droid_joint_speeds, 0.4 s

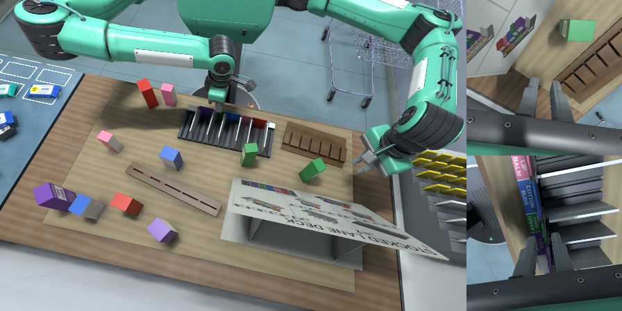R joints 101 20 -98 117 -83 82 16, 431 1 112, 0 -1 -100, 99 -16 0, 21. L joints 101 53 -92 82 95 -98 137, 655 396 196, 0 0 -100, -95 -30 0, 18. Torso joints 593. Base. Camera 876 19 728, -39 5 -92, -3 100 7

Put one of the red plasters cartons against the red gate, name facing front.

[0.16, 0.34, -0.02, 0.26, 0.19, 0.14, 0.38, 0.52, 0.00, 0.00, 0.00, 0.00, 0.00, 0.00, 0.00, 0.84, -0.001, 0.000, 0.000, 0.000]
